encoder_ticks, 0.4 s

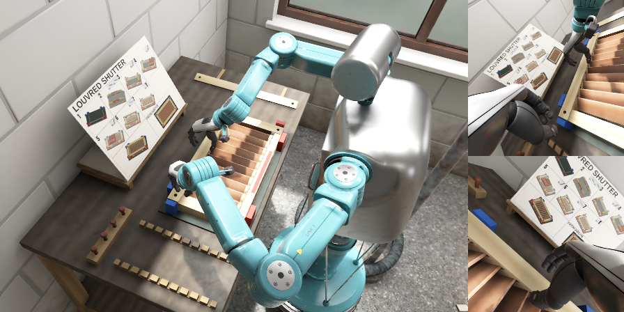R joints 106 1 -105 87 58 -75 95, 548 61 74, -2 0 -100, 100 -1 -2, 48, tips 15 15 124, 21 78 125, 4 78 125. L joints 89 78 -66 117 87 -65 9, 491 320 173, 0 1 -100, -87 50 0, 13, tips 15 -33 124, 21 -60 125, 4 -61 125. Torso joints 232. Base. Camera 189 851 1040, 19 -62 -76, -93 -37 7
3250,2065,858,3037,2709,1190,3124,48,15,15,124,21,78,125,4,78,125,3057,2940,1294,3380,3038,1309,2154,13,15,-33,124,21,-60,125,4,-61,125,232,0,0,2048

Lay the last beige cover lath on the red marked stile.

3277,2067,870,3042,2738,1179,3111,48,15,15,124,21,78,125,4,79,125,3056,2940,1293,3380,3038,1310,2154,12,15,-34,124,21,-60,125,4,-61,125,233,0,0,2048
